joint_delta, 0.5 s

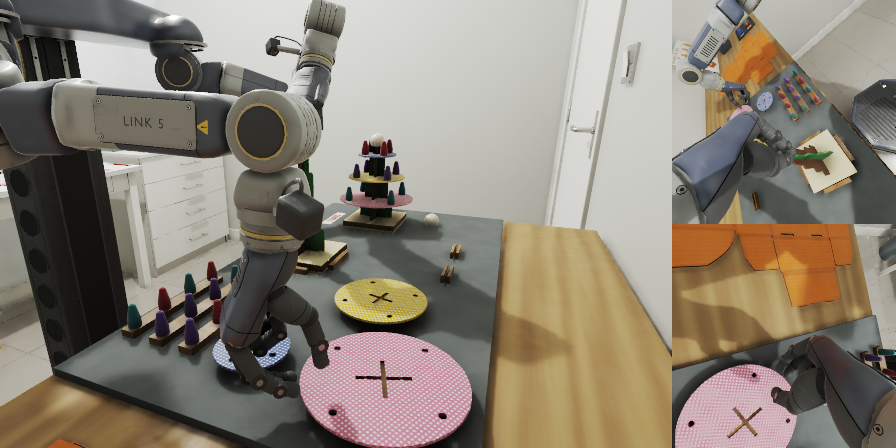R joints 25 77 -77 35 70 -91 149, 653 -286 62, 40 35 -85, -65 -55 -53, 22, tips 15 28 124, 24 65 125, 6 65 125, -10 40 67, -21 39 59. L joints 32 79 -61 89 94 -96 -34, 462 90 236, 0 18 -98, -1 98 18, 0, tips 15 -44 124, 24 -51 126, 6 -50 125, -10 -41 63, -22 -40 57. Torso joints 560. Base. Camera 822 -595 326, -38 88 -30, 92 39 0

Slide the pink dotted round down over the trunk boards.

R502500500503500499501501t500500500i500500500m500500500r500500500l500500500 L496514514495511487507500t501489496i499506497m500505497r500500499l501500499 B500500500
